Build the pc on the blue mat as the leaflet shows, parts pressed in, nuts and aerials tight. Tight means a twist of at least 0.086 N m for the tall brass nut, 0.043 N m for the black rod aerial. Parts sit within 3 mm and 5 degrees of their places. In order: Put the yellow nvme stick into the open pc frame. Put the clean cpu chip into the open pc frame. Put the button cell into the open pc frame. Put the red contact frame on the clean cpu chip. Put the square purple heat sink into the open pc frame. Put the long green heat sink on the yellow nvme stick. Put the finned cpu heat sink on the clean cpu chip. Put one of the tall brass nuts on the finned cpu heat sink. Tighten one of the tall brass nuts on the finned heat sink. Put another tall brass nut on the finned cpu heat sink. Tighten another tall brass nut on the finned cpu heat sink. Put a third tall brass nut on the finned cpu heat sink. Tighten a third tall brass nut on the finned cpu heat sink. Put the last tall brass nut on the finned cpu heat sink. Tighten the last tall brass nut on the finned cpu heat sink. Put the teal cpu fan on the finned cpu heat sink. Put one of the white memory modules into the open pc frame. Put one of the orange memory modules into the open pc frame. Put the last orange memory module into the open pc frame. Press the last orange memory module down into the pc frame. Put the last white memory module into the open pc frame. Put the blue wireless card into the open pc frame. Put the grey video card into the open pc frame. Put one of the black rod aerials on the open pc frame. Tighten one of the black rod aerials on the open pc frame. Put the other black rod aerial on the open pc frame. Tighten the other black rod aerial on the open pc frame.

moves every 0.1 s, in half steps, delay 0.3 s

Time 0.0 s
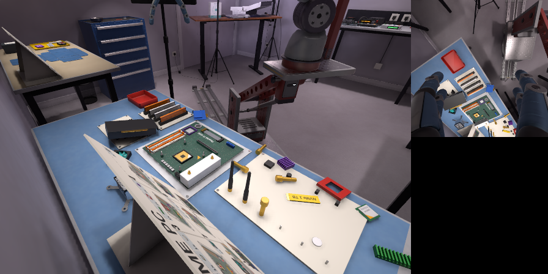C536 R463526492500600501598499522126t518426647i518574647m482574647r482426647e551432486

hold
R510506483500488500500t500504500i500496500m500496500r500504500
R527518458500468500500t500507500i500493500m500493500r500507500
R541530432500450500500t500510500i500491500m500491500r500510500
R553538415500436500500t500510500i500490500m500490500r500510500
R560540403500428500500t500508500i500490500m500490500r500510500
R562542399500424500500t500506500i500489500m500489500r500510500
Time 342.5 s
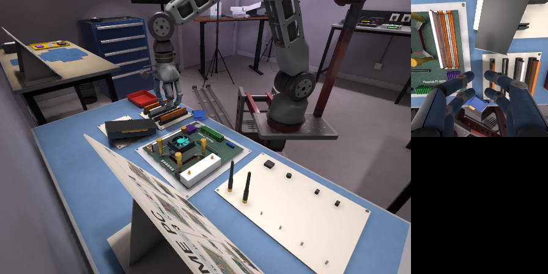C536 R466585422500600499433501574017t518483646i518517647m482517647r482484647e550486444

R501530505
hold
hold
R498498499500498500500
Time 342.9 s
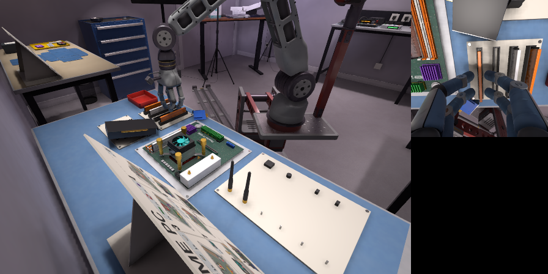C536 R466596431500600500433501574017t518483646i518517647m482517647r482484647e546488446

hold
R500500500
hold
hold
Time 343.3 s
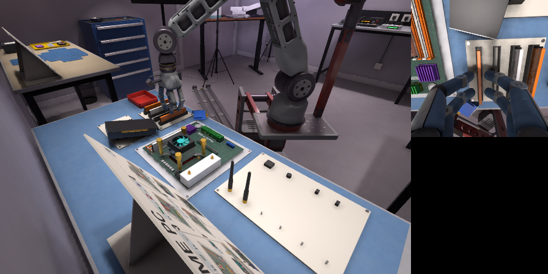C536 R466597432500600500432500574017t518483646i518517647m482517647r482484647e546488446

R500510500
R501518498
R501520498
R500518500
R500516500
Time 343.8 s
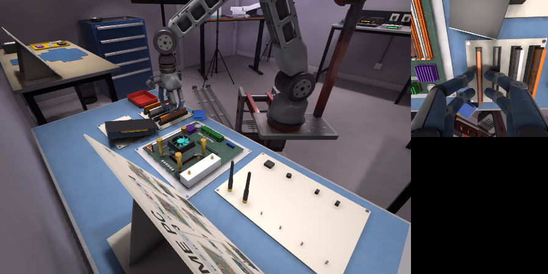C536 R466598432500600500432500573017t518483646i518517647m482517647r482484647e546488446

R500512500
R500506500
hold
hold
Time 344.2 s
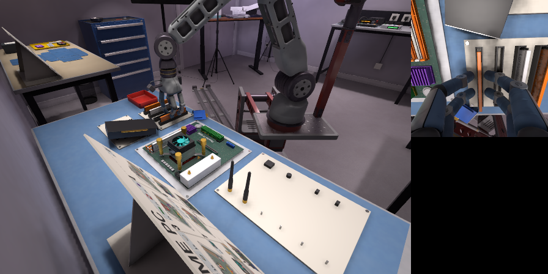C536 R466602431500600500432500573017t518483646i518517647m482517647r482484647e544489446

Rt500501500i500498500m500498500r500502500
Rt500505500i500495500m500495500r500506500
Ri500495500m500495500
Rt500505500i500495500m500495500r500506500
Rt500505500i500495500m500495500r500506500
Rt500505500i500495500m500495500r500506500
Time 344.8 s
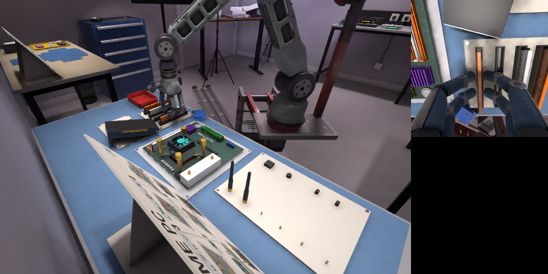C536 R466602431500600500432500573011t518486646i518514647m482514647r482487647e544489446

Rt501500500i500499499m500499499r500502499
Rt500509495i500485492m500485492r500515492
Rt500519489i500471483m500471483r500528482
Rt500525485i500464476m500464476r500536475
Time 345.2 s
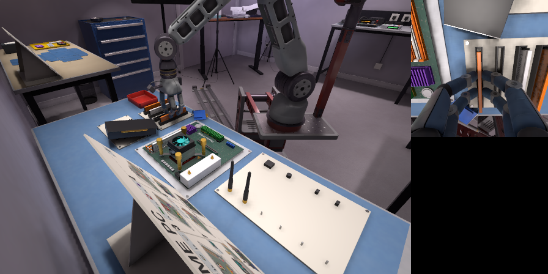C536 R466602431500600500432500573004t518491647i518511648m482511647r482491648e544489446

Ri500465477
Rm500465477
hold
hold
R498470492500502500500
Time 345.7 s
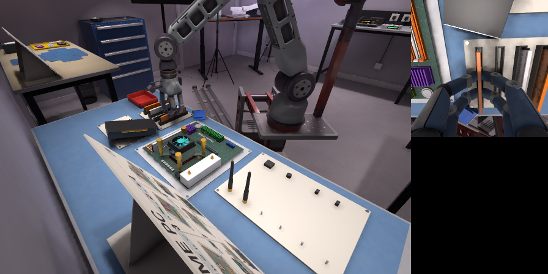C536 R466602431500600500432500573000t518492645i518508646m482509646r482493646e544489446

R498436483
R498408471499504502500
R497402457500506500500
R494426425500500500500
R491464394500494500500
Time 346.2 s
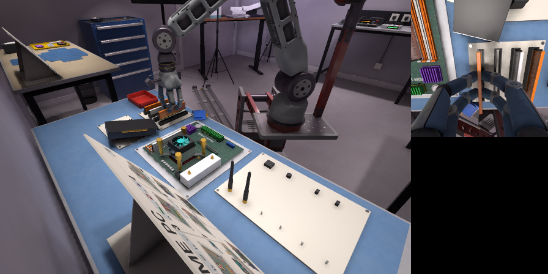C536 R466594429500600500433500574000t518492645i518508646m482509646r482493646e546488446

R491492378500492500500
R492506380500492500500
R493536406
R494562434498502499500
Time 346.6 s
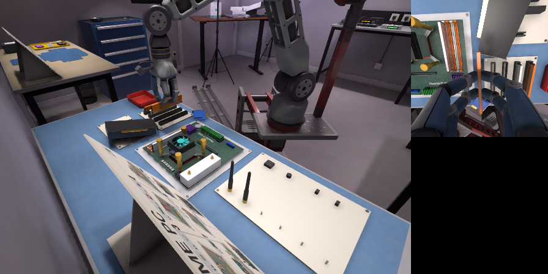C536 R464580411499600500432499574000t518492645i518508646m482509646r482493646e549487441

R497568461
R498554480
R499530493499502502500
hold
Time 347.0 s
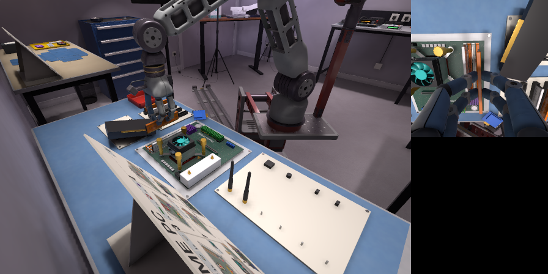C536 R462589393500600500431500573000t518492645i518508646m482509646r482493646e543492431

R500498500500500500500
hold
hold
hold
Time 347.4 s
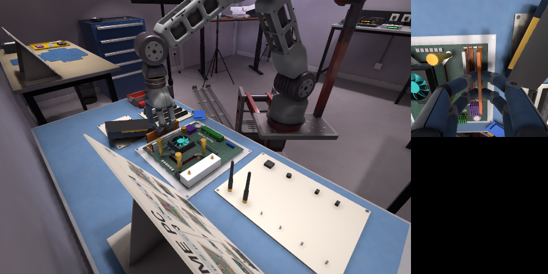C536 R462595391500600500432500573000t518492645i518508646m482509646r482493646e540495429

hold
R499502502
R498508503499502502500
R498510503
R499510502
R500512500
R500512500
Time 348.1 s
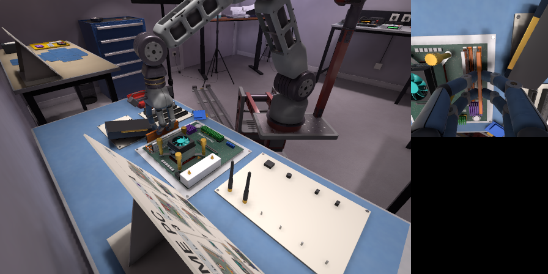C536 R462596392499600500432500574000t518492645i518508646m482509646r482493646e540495429

R500512500
R500512500
R500512500
R500516500
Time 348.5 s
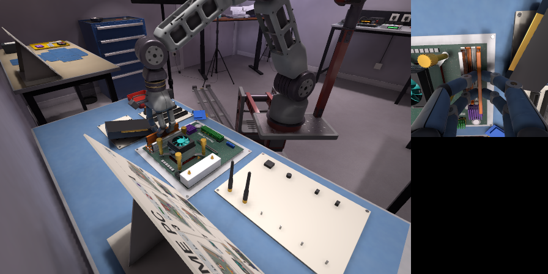C536 R462598392499600500433500574000t518492645i518508646m482509646r482493646e539495429

R500520500
R500522500
R501524498
R501528498
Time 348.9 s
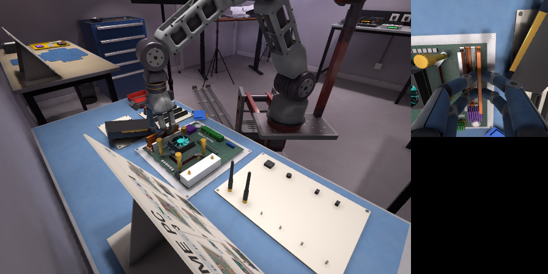C536 R462599392499600499433500574000t518492645i518508645m482509645r482493646e539495429

R500532500
R500534500
R502536501
R503534499500500500500
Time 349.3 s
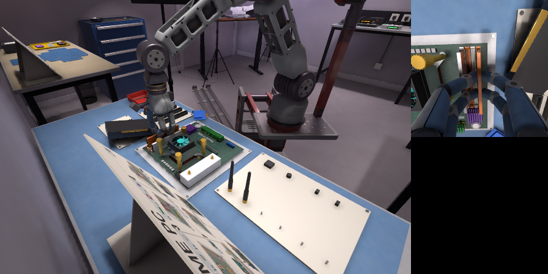C536 R462600392498600499433499574000t518493645i518508645m482509645r482493645e539496429

R498502499
R500500500
hold
R501502498
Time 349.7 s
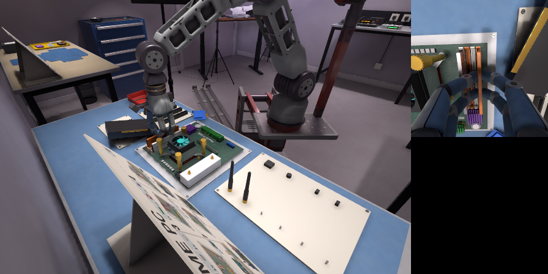C536 R462601392500600498433501574000t518493645i518509645m482509645r482493645e538496429

hold
hold
Rt500518491i500473485m500473485r500527484
Rt500506497i500490496m500490496r500510496
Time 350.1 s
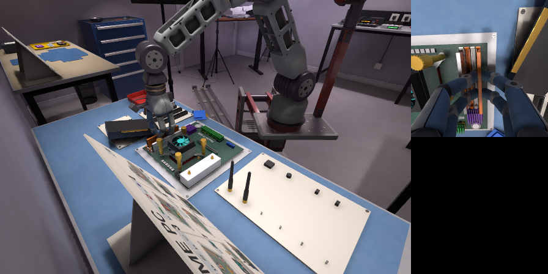C536 R462601392500600499433501574000t518492645i518509646m482509645r482493645e538496429

Rt500499500i500499500m500500501r500500501
R501500498i500501500m500501500r500499500
R501492498
R500484500t500500499i500500499m500500499r500500499
R500474500t500498499i500501499m500501499r500498499
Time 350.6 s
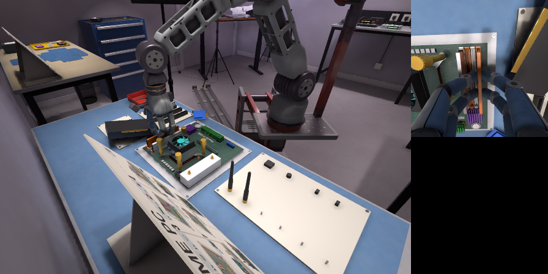C536 R462600392499600499433500574002t518491646i518510646m482510646r482492646e538496429

R500470500
R500480500t500498501r500497500
Rt500498502i500502501m500501501r500497501
Rt500498501m500501501r500497501
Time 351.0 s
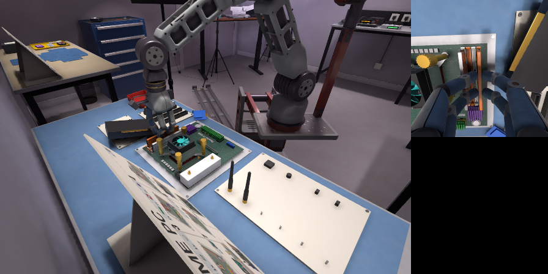C536 R462597392499600499433500574005t518490645i518511646m482512646r482491646e539495429

Rm500501501
Rt500497500i500503500m500503500r500497500
Rt500493500i500506500m500506500r500494500
Rt500491500i500509500m500509500r500491500
Rt500489500i500511500m500511500r500489500
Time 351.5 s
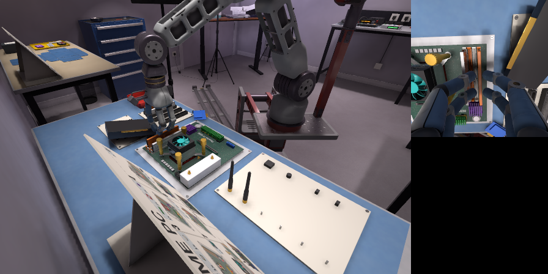C536 R462595392499600499433500574011t518487646i518513647m482514647r482486646e540494429

Rt500489500i500512500m500512500r500488500
Rt500489500i500512500m500512500r500488500
Rt500489500i500512500m500512500r500488500
Rt500489500i500512500m500511500r500488500
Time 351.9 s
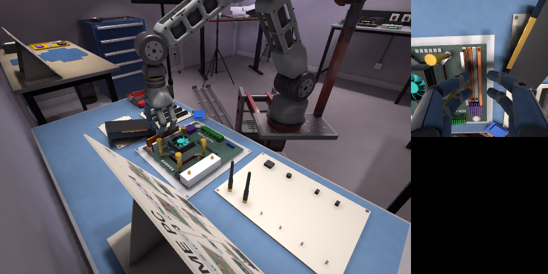C536 R462595392499600499433500574032t518475646i518524647m482524647r482477646e540494429

Rt500489500i500512500m500512500r500488500
Rt500489500i500512500m500512500r500488500
Rt500489500i500511500m500512500r500488500
Rt500489500i500511500m500511500r500489500
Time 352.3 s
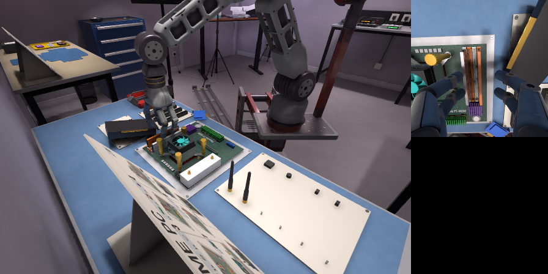C536 R462595392499600499433500574060t518461646i518538647m482538647r482462646e540494429

Rt500489500i500511500m500511500r500489500
Rt500489500i500512500m500511500r500489500
R498486508t500489500i500512500m500512500r500488500
R494460522t500490500i500512500m500512500r500488500
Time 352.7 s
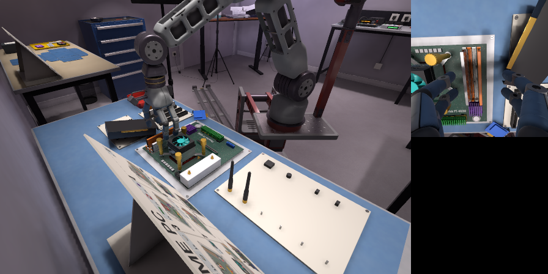C536 R462595392499600499433500574088t518447646i518552647m482552647r482448647e540494429

R486454549t500490500i500511500m500511500r500489500
R474474586t500491500i500509500m500509500r500491500
R466492612500494500500
R465498618500482500500t500498500i500502500m500502500
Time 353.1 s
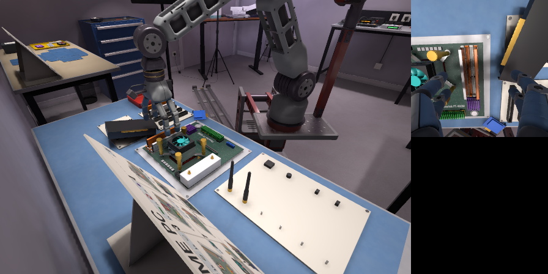C536 R461589395499600499432500574118t518433647i518567647m482567647r482433647e541493431

R468500613502458501500
R468500604503426502500
R471500596503406502500
R472500594502398501500
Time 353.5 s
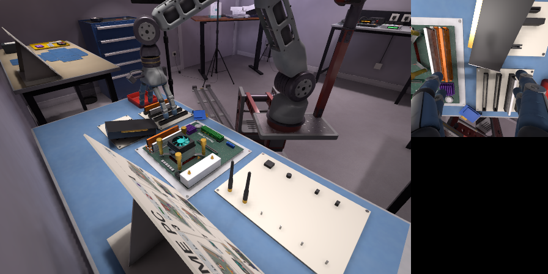C536 R454587418499600498426500567126t518426647i518574647m482574647r482426647e540492440

R473500593502396501500
R473500593503396502500
R477508581503400502500
R481520565503408499500
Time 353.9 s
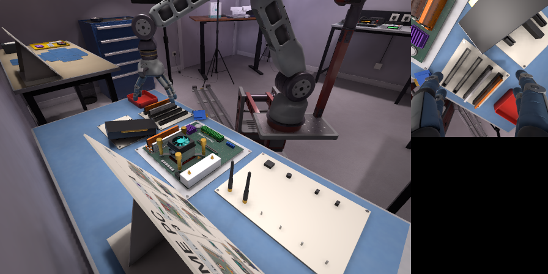C536 R448587439499600499400499505126t518426646i518574647m482574647r482426647e537493448

R487534543503430499500
R493546524502466501500
R497540510502490501500
R498520503
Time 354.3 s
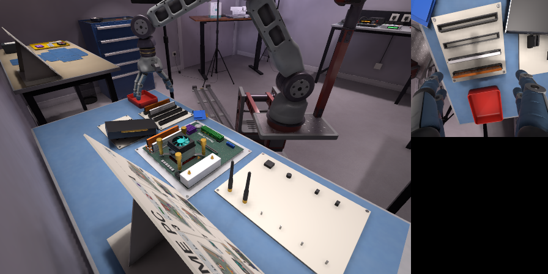C536 R444590455500600500421500439126t518426646i518574647m482574647r482426647e533495455

R500504500
hold
hold
hold
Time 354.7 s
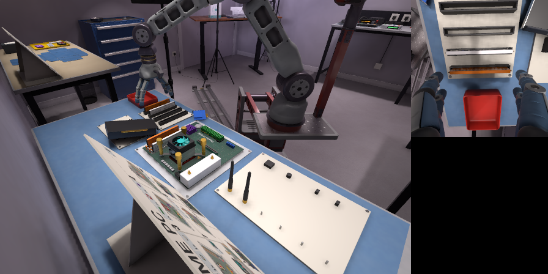C536 R443597457500600501427500432126t518426647i518574647m482574647r482426647e530498456

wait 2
R498506499498500499500
R498514499
R498526499
R500532500
R500522500
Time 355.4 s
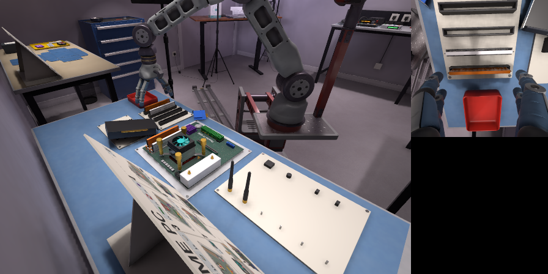C536 R443597457500600500427500432126t518426647i518574647m482574647r482426647e530498456

hold
R500500500
hold
Rt500502500i500498500m500498500r500502500
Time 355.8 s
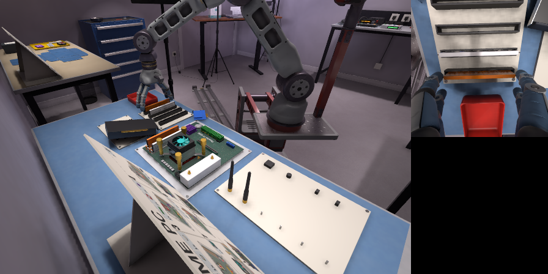C536 R443602457500600500427500432126t518427647i518573647m482572647r482427647e528499456

Rt500505500i500494500m500495500r500505500
Rt500505500i500492500m500492500r500508500
Rt500505500i500496500m500496500r500504500
Rt500499500i500502499m500497499r500504499
Rt500503502i500493502m500496501r500504501
Rt500512503i500478504m500483503r500518503
Rt500522504i500465504m500470503r500530503
Rt500525504i500463504m500469502r500531502
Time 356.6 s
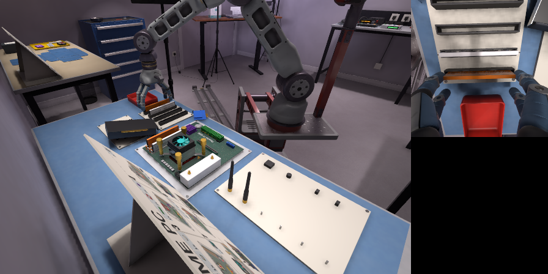C536 R443602457500600500427500432125t518429646i518571646m482566647r482435647e528499456

Rt500526503i500460502m500476499r500523499
Rt500524502i500464502m500491499r500508499
Rt500518502i500473503m500507500r500493500
Rt500514502i500479502m500517500r500483500
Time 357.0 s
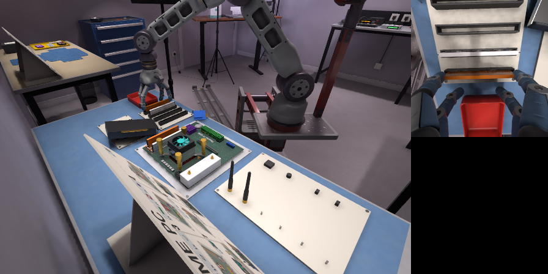C536 R443602457500600500427500432120t518431647i518568647m482536650r482464650e528499456

Ri500479503
Rt500522504i500467503m500497500r500503500
Rt500526504i500459503m500484499r500516499
Ri500458502
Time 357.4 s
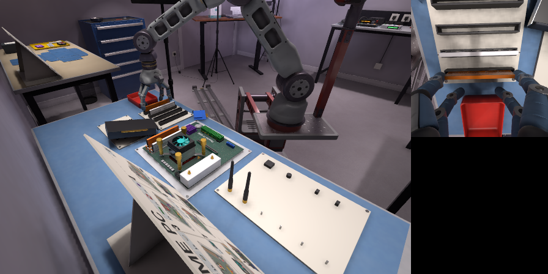C536 R443602457500600500427500432121t518431646i518569646m482541650r482459650e528499456

Rt500526503
Ri500459502
hold
R501496498
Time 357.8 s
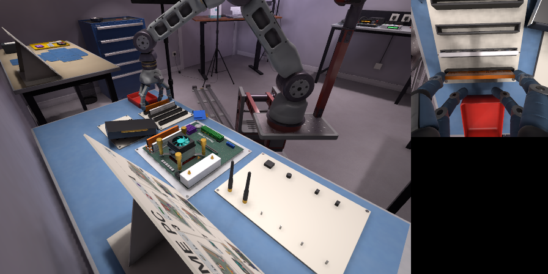C536 R443602457500600500427500432120t518432646i518568646m482530649r482470649e528499456

R502470492500502500500
R505438482500504500500
R507408472499508502500
R512400459497510501500
R523426428498504499500
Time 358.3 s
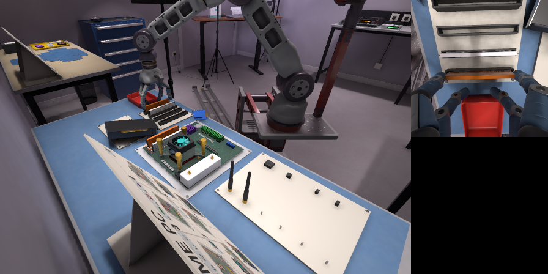C536 R443600457500600500426500433120t518432645i518568646m482528649r482472649e529499456

R531464398501498498500
R538490381501494498500
R539496379500494500500
R538500377498494499500
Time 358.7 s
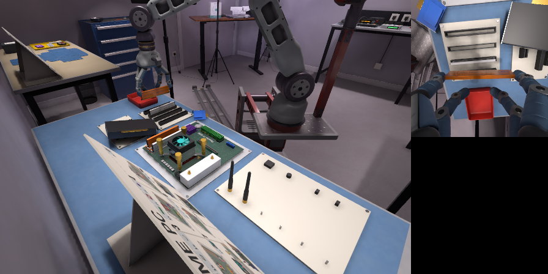C536 R446582447499600499423499436120t518432645i518568646m482528649r482472649e536493452

R537500378498494499500
R537500378500492500500
R537506383
R528534406
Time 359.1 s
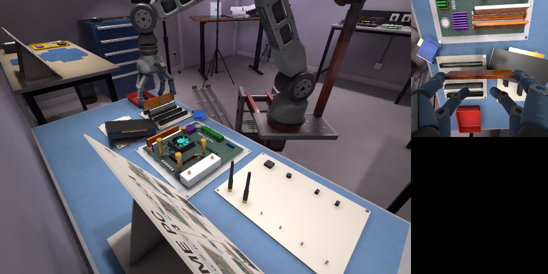C536 R454580421500600500426500433120t518432645i518568646m482528649r482472649e541491442

R521562436498504499500
R512568463
R506554481497504501500
R502530492
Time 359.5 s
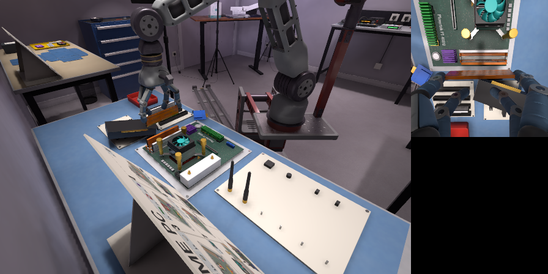C536 R461583397500600501428500430120t518432645i518568646m482528649r482472649e543492433

hold
hold
hold
hold
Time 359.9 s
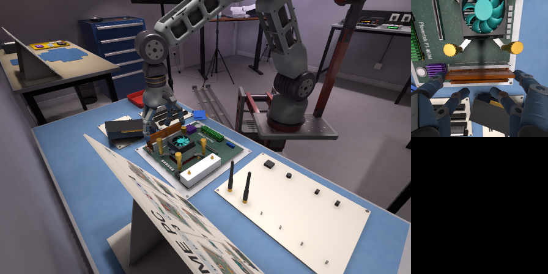C536 R463595392500600500426499433120t518432645i518568646m482528649r482472649e541494429

R500500500
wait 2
R502502501
R502506501501498498500
R501510503
R501512503
R501512503
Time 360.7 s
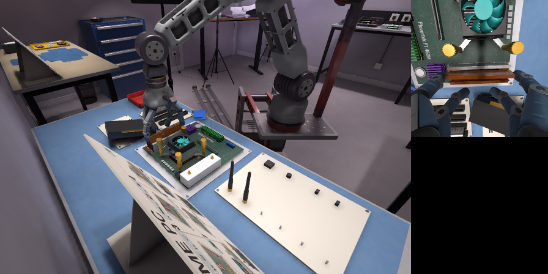C536 R463595392500600499426499432120t518432645i518568646m482528649r482472649e541494429

R500512500
R500512500
R500510500
R500512500
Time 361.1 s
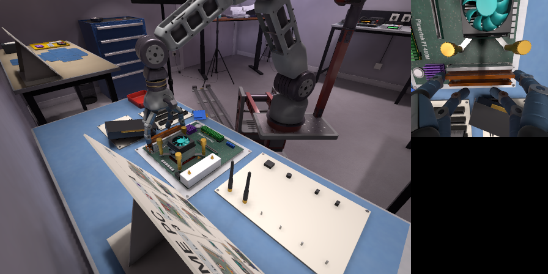C536 R463598392500600500427500432120t518432645i518568646m482528649r482472649e540495429

R500516500
R500518500
R500518500
R500500500500500500500
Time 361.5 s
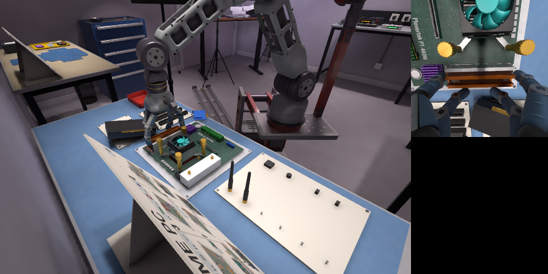C536 R463599392500600499427500432120t518432645i518568646m482528649r482472649e539495429

hold
hold
hold
hold
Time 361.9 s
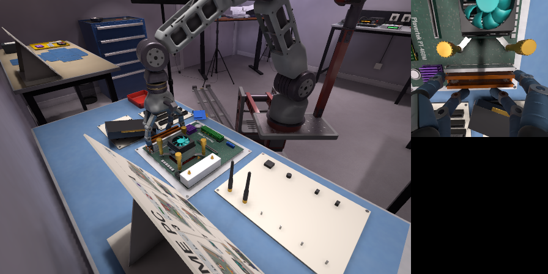C536 R463599392500600499427499432120t518432645i518568646m482528649r482472649e539495429

hold
Rt500524504i500465503
Rt500512503i500481503
Rt500499500i500500501
Ri500501500m500501500r500499500
hold
Rt500499500m500502500r500498500
Ri500500501m500503500r500497500
Rt500497499i500504500m500506499r500494499
Rt500500501i500505501m500510499r500490499
Rt500502501i500502500m500514498r500486498
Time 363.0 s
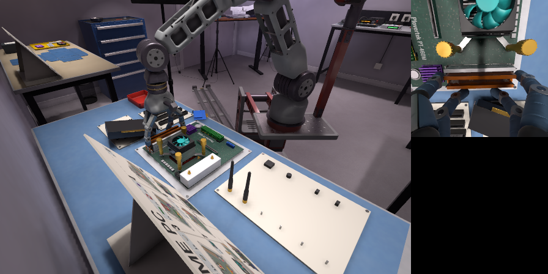C536 R463600392500600499427500432126t518429645i518571645m482529649r482471649e539495429

Rt500500502i500499501m500517499r500482499
Rt500500502m500519499r500480499
Rt500498501m500521499r500479499
R500490500503500499500t500501501m500517500r500478499
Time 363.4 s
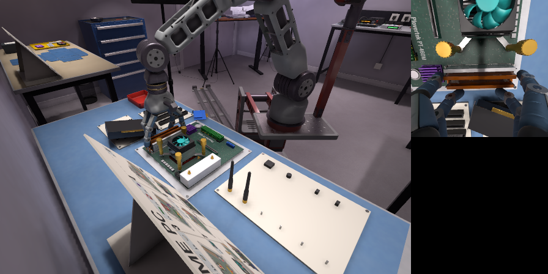C536 R463600392500600499427500432126t518428645i518575646m482541648r482459647e539495429

R501470498504500500500t500498500m500514500r500487500
R501464498m500509500r500491500
R499478497t500499499m500507499r500496500
hold
